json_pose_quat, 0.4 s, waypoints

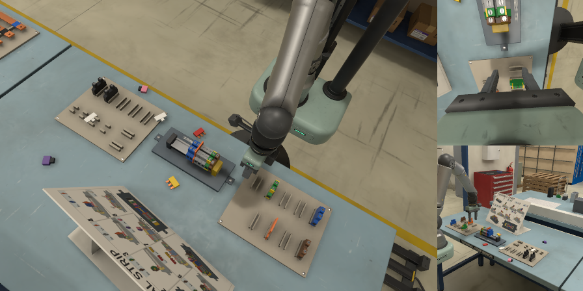R 414 40 115, 0 -1 -100, -100 0 0, 51. Base. Camera 816 75 840, -48 -17 -86, -51 85 12
{"arm": {"position": [0.414, 0.040, 0.115], "rotation": [0.003, 0.707, -0.707, 0.002], "gripper": 0.051}, "base": [0.000, 0.000, 0.000]}

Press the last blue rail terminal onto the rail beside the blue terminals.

{"arm": {"position": [0.401, 0.190, 0.108], "rotation": [0.002, 0.707, -0.707, 0.000]}}
